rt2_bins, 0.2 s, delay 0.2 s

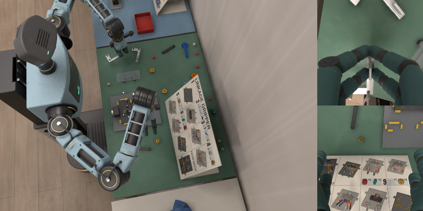R 403 -222 281, 0 0 -100, 0 100 0, 112, tips 19 -66 131, 19 66 131, -19 66 131, -19 -66 131. L 323 256 78, 0 0 -100, 38 -93 1, 0, tips 19 4 130, 19 -6 131, -19 -6 130, -19 7 130. Base. Camera 396 -600 1371, 5 36 -93, 98 -18 -2

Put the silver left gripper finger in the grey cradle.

0 128 128 128 128 128 128 0 128 128 128 128 128 128 128 128 128 128 128 128 146 89 128 128 129 114 255 128 128 128 128 128 128 128 128 128 128 128 128 128 128 128
